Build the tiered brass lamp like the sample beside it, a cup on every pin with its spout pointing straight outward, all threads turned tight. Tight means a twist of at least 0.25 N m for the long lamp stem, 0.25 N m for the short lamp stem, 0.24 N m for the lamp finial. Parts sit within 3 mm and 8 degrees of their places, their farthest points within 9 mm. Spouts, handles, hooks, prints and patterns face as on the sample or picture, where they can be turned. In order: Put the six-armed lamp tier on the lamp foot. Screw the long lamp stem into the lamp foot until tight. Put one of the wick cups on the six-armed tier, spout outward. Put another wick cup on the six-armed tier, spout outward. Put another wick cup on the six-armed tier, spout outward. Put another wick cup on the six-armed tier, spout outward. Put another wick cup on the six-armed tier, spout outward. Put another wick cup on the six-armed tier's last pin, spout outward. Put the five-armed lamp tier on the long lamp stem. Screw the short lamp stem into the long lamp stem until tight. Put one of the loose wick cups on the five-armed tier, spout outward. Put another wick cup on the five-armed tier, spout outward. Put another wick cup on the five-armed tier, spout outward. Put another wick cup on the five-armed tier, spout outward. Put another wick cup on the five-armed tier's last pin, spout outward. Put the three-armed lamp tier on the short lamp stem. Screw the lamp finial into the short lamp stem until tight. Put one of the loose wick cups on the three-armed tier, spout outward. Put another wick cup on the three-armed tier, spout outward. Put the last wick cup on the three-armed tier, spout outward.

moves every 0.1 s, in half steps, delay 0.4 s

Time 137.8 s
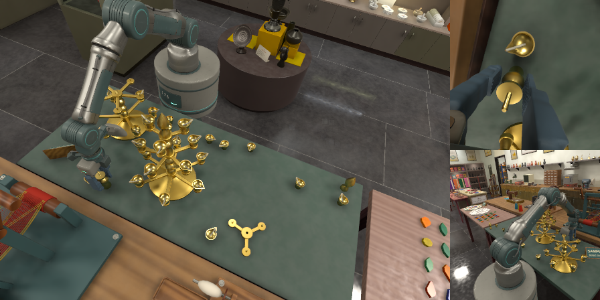C554 R409714363500600500526500597043e438597438

R499498502500500500460
R499498502500500500466
hold
hold
hold
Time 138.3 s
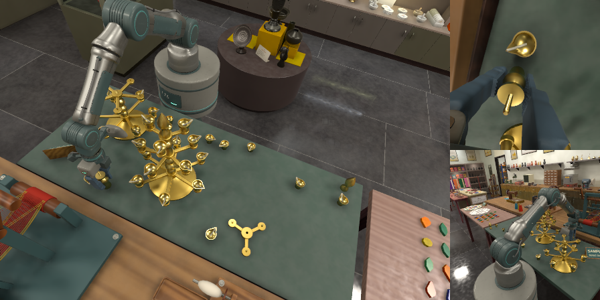C554 R410715362500600500526500597034e438598438

R501476504500498500500
R500448506500494500500
R499410511498486501500
R499386523498478500500
R500378537500472500500
R498382549500468500500
R497390565500464500500
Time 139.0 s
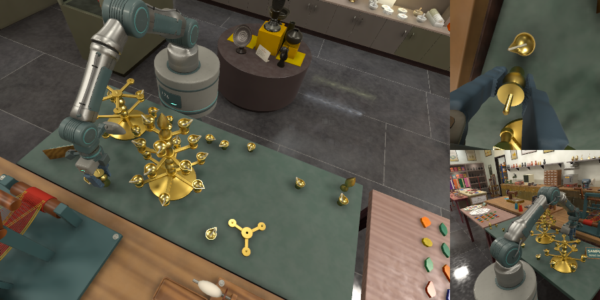C554 R409709363500600501523500597034e438596439

R498398576500462500500
R498408590500462500500
R497418598500460500500
R497432607500460500500
R496446614502462500500
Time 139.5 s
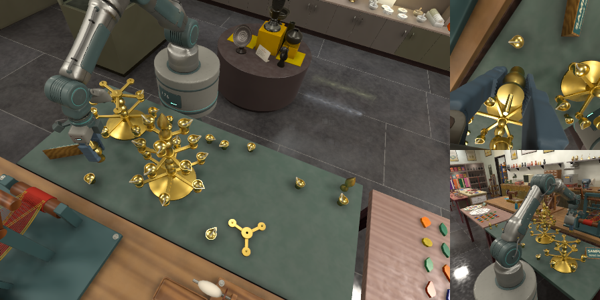C554 R409680374499600500495500600034e441577453

R496460620502464501500
R495470623502466501500
R497478624500470500500
R497480623500474500500
R497484620502480501500
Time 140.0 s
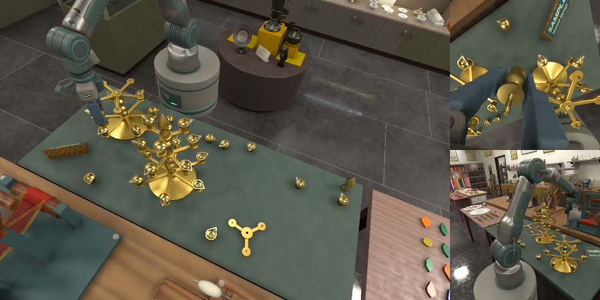C554 R408663400499600500461500592034e447560476

R496490609502488501500
R498504580503492500500
R500514550
R498512522
R499502507500500500500
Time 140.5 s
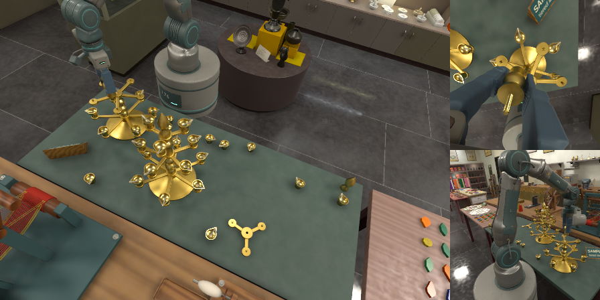C554 R408659431499600499441500581034e454550500

hold
R503494502
hold
hold
hold
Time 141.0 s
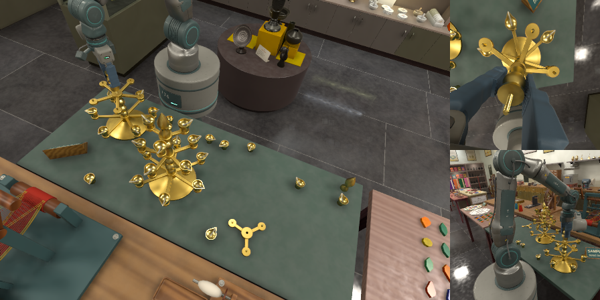C554 R407662440500600501439499579034e457549506

R502496501
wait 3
R503500502498500499500
R503506502
R502508501
R500508500
R500506500
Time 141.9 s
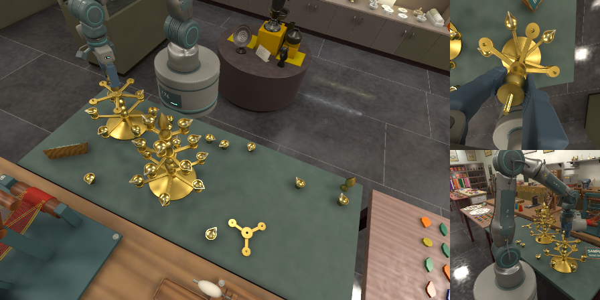C554 R407662440500600500439499579034e457549506

R502506501
R503504502
R502504501
hold
hold
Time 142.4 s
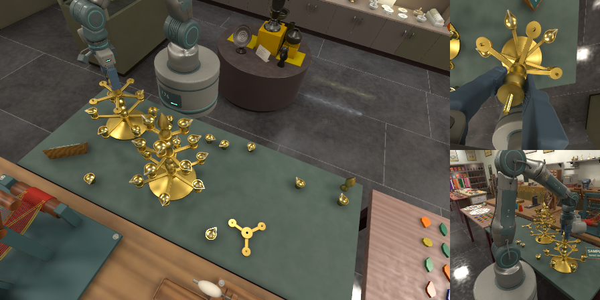C554 R407665440500600500439500579034e456549504

R506500505500530500500
R511500506500562500500
R516500506498592499500
R520498505498610499500
R520498502499620498500
R520498497500620498500
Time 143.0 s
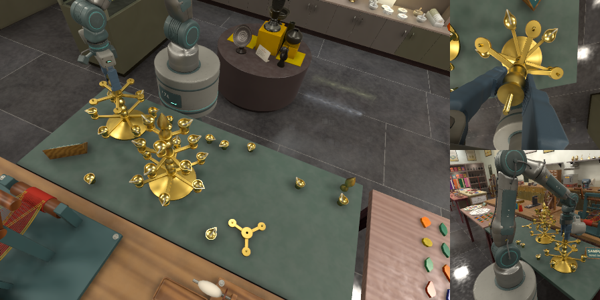C554 R408666440500600500444500583034e456549504

R519498493500620498500
R517498489499622496500
R514498486498622497500
R511498483497622497500
R507498481498622496500
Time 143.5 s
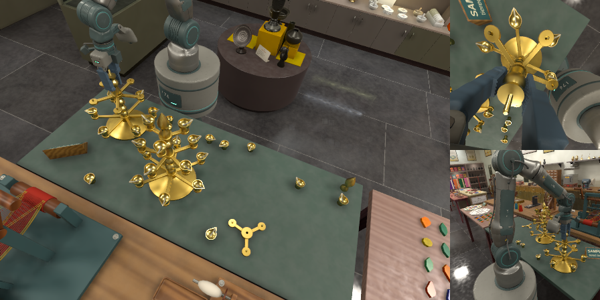C554 R412666441499600500537500593034e458548506

R502498482497620497500
R498498482498620498500
R494498483498622498500
R490498484497622497500
R487498487496620498500
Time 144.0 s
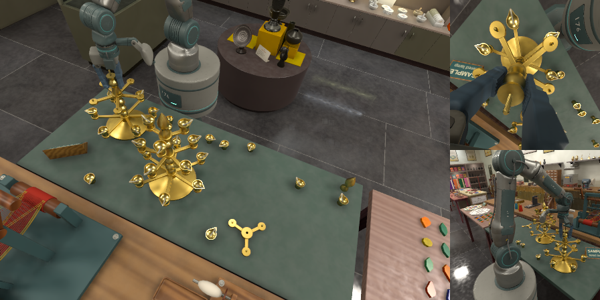C554 R415666437499600501600501509034e457549504

R483498491496620499500
R482498495497622498500
R481498499498622499500
R481498504498622500500
R483498508498622500500
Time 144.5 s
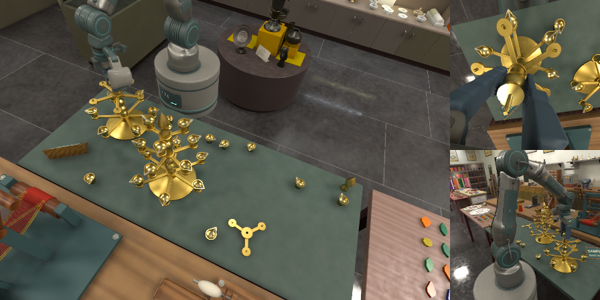C554 R413666433500600501554501416034e455550500

R485498511498622501500
R489498516500620500500
R491498520500620500500
R495498521500622500500
R498498521500618500500
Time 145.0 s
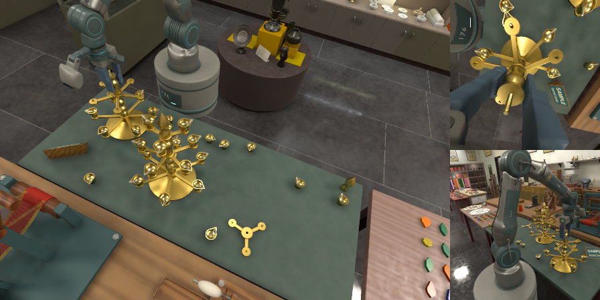C554 R408666432501600500449501414034e453550499

R503498519500600498500
R505498514500578498500
R504498509500546498500
hold
hold
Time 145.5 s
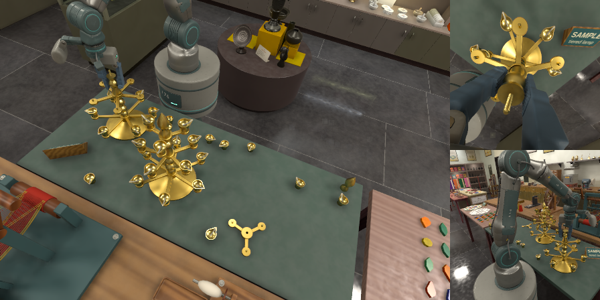C554 R406666436500600499400500506034e454550502

hold
R501500502502500499510
hold
hold
hold
hold
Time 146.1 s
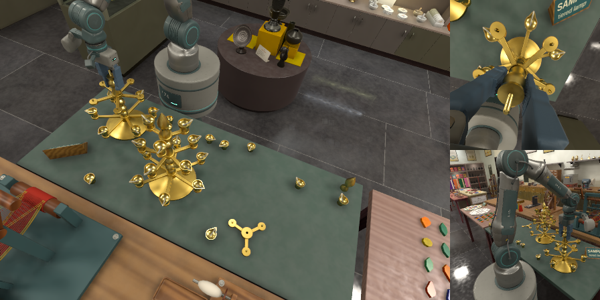C554 R406666438500600499409500542034e455549503

hold
R500498500500484500500
R496496495500456500500
R495496489498424501500
R499498484498396501500
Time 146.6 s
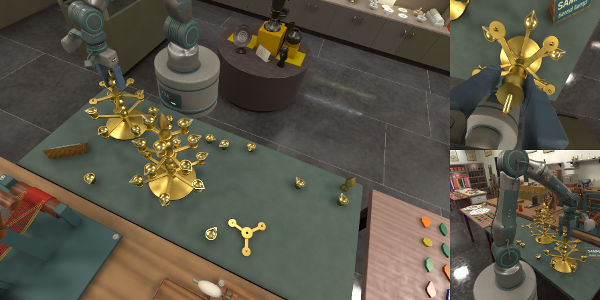C554 R406666438500600500409500542044e454550502

R504498481500382500500
R509498483500378502500
R513498483498376501500
R517496486497376501500
R519496491500378500500
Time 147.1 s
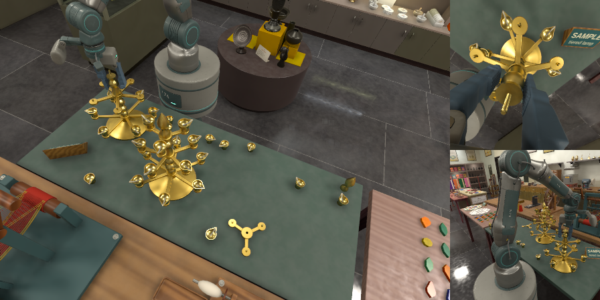C554 R405666435500600500402500483044e453550501

R521498495500378500500
R522498500498378501500
R523498504498376500500
R522498509500376500500
R520498512500378500500
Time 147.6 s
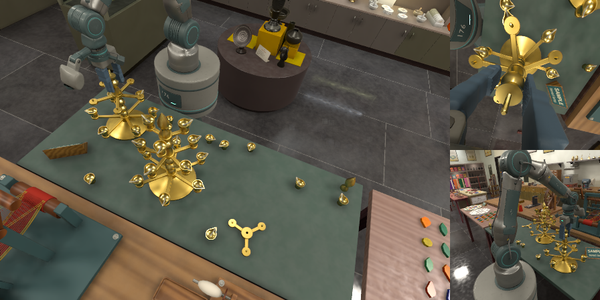C554 R409666431500600501472500404044e453550499

R515498515500378500500
R513498519500378500500
R508498521500378500500
R506498524500378500500
R501498524500376500500
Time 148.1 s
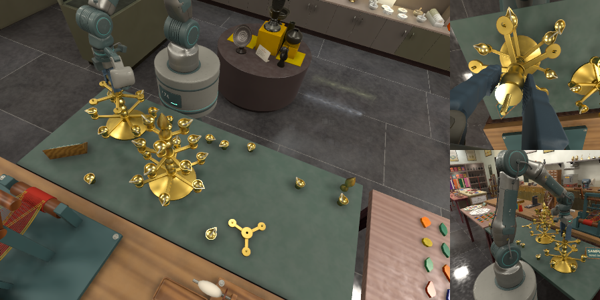C554 R414666433500600500573500432044e456550501

R493498522500376502500
R489498520501376502500
R486498518502378501500
R484498515502378501500
R481498512501378502500
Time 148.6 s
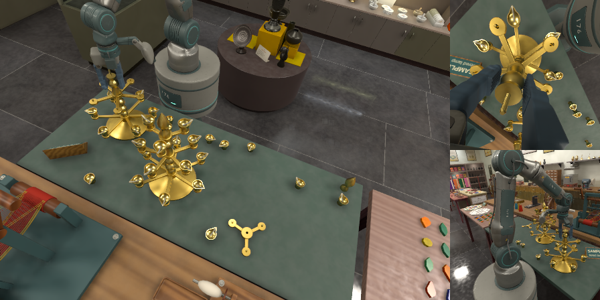C554 R415666438500600499593500536044e458549505

R480498505501376502500
R480498500500376502500
R482498496498388502500
R489498493500406502500
R494498493499436502460
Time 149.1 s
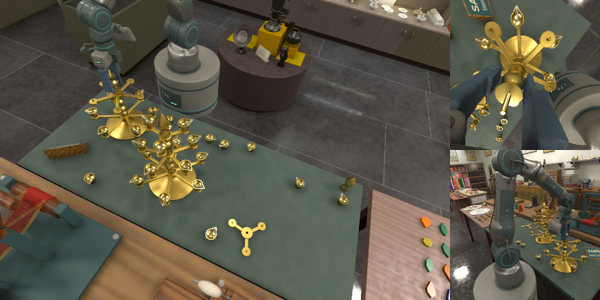C554 R411666441500600500510500600044e457548506

R498498496499470502460
R500498500500494500460
hold
hold
R501496501499500501460
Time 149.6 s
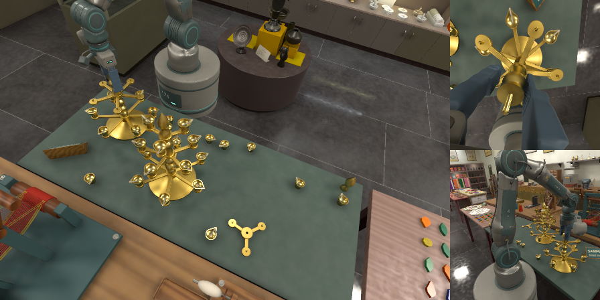C554 R407666440500600500434500575044e455549504

R501496501499500501490
R501496501500500500490
R501496501500500500490
hold
hold
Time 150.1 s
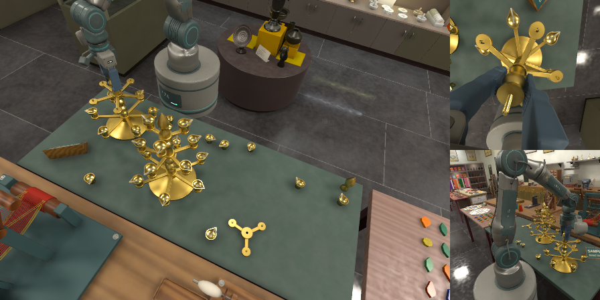C554 R407666440500600500434500575034e455549504

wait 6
R504496504500530500500
R510496507500562500500
R515496507500594500500
R518496505500612500500
R521496501501620498500
R521496496500622498500
R519496492500622498500
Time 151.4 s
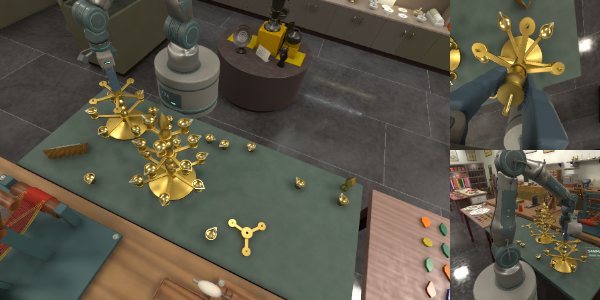C554 R408666440500600500458500591034e456549504

R518496490499622498500
R515496486499622498500
R512496483497624497500
R507496483497624498500
R503496482499622497500
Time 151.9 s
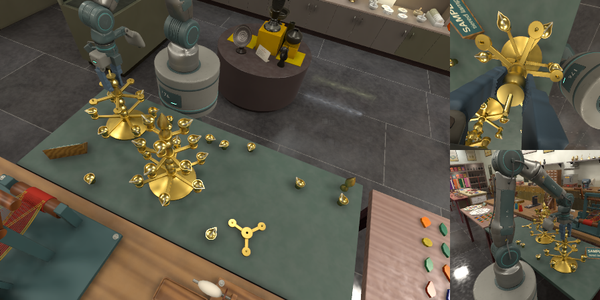C554 R413666440499600500561500579034e458549505

R498496482498622498500
R495496482498622498500
R491496484497622499500
R487496486497622499500
R483496491497622500500
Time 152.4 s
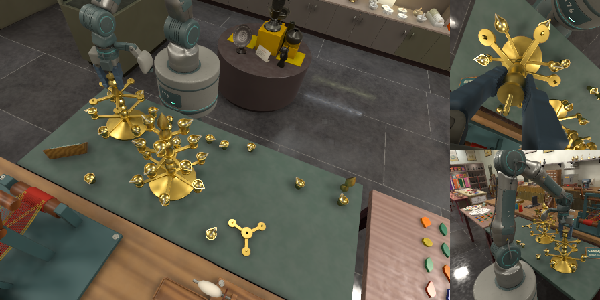C554 R415666435499600501598501480034e457549503

R482496495498624499500
R481496499498624499500
R481496503498622500500
R482496507498622500500
R484496511498622501500
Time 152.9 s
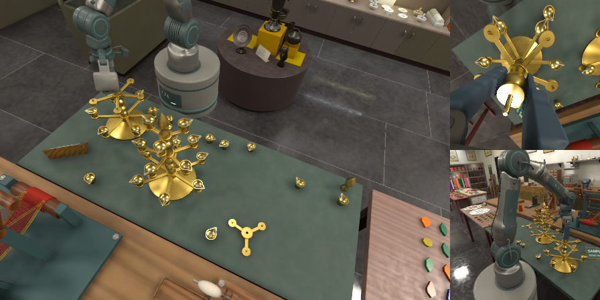C554 R411666432500600501526501404034e455550499

R488496516498622501500
R492496518499622501500
R496496519500624500500
R499496519500620500500
R503496517502602500500
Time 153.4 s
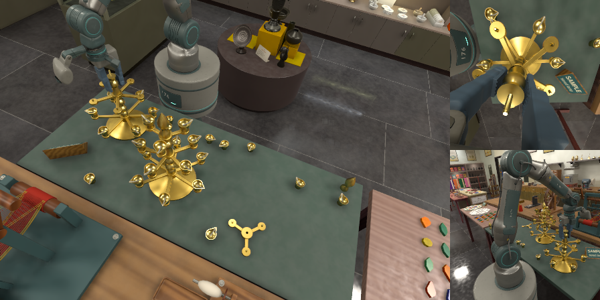C554 R407666433501600500425501434034e453550499

R505496514502580500500
R504496509502546500500
hold
R501496502500502500500
hold
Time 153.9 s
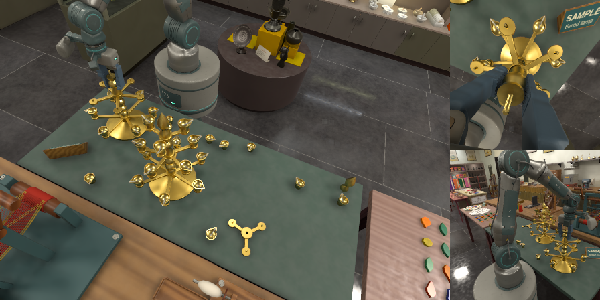C554 R406667438500600499404500529034e454550502

R501496502500500500500
R501496502500500500510
hold
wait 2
R503498501500494500500
R498498496500470500500
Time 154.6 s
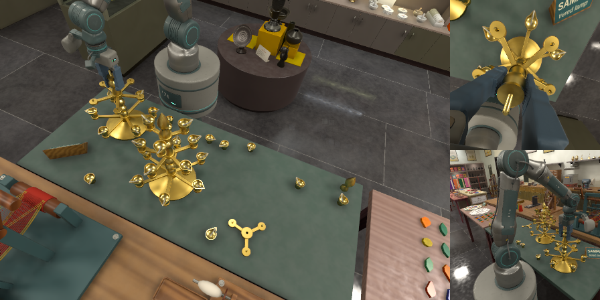C554 R406667438500600500409500541034e454549502

R495498493500440500500
R495498487500410500500
R501498484500388502500
R507498480498378502500
R511498482498378502500
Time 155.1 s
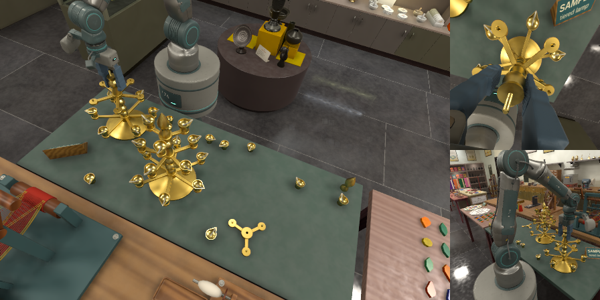C554 R406666438500600500406500534044e454550502

R514496487500378500500
R518496488500378500500
R522498491499376501500
R521498497498376501500
R521498502500378500500
